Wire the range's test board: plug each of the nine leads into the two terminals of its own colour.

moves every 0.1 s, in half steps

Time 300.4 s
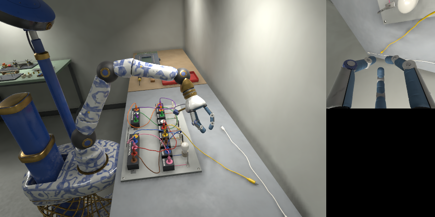C531 R536625419534576445566523572026t500479646i518510647m482511647e435568452

R576528440450432530500
R576536438450432532500
R576544440450434534500
R576560440450434536500
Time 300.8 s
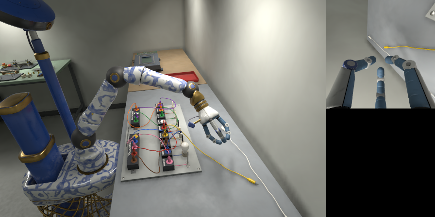C531 R554632405548563439513564576026t500479646i518510647m482511647e446574450

R572574440450436536500
R562588446454442532500
R550594458460450528500
R534584472472464520500
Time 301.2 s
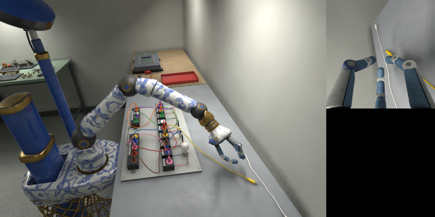C531 R568649394558556441469582547026t500479646i518510647m482511647e457584446

R518566480484478512500
R506538492492490504500
hold
R500502500
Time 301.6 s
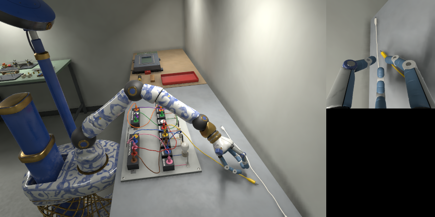C531 R571657391561554442461584537026t500479646i518510647m482511647e461589447

hold
hold
hold
R514500486
